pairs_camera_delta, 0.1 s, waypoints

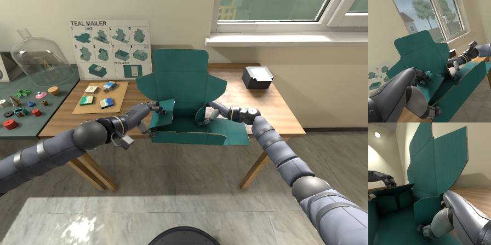R 55 -29 681, -85 46 27, -43 -89 16, 57, tips 22 11 125, 20 84 125, 4 83 125, -13 77 122, -27 80 110. L -95 2 561, 46 32 83, -36 92 -15, 69, tips 15 -4 124, 21 -88 126, 4 -88 125, -13 -89 121, -27 -91 109. Base. Head 0 49. Camera 1300, 0 -66 -75

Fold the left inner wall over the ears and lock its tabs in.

R: position x=-1 y=+3 z=+2 rotation rx=-0.4 ry=+0.1 rz=-0.4 grip=+2 thumb thumb_x=-6 thumb_y=-3 thumb_z=-1 index index_x=+1 index_y=-1 index_z=+0 middle middle_x=+0 middle_y=+0 middle_z=+0 ring ring_x=+0 ring_y=+0 ring_z=+0 little little_x=+0 little_y=+1 little_z=-1 | L: position x=+6 y=+5 z=+12 rotation rx=-12.1 ry=-9.4 rz=+13.9 grip=-3 thumb thumb_x=-1 thumb_y=-3 thumb_z=+0 index index_x=+0 index_y=+1 index_z=-1 middle middle_x=+0 middle_y=+0 middle_z=+0 ring ring_x=+0 ring_y=+0 ring_z=+0 little little_x=+0 little_y=+0 little_z=+0 | base forward=+0 left=+0 turn_left=+0.0 | head pan=+0.3 tilt=+0.1
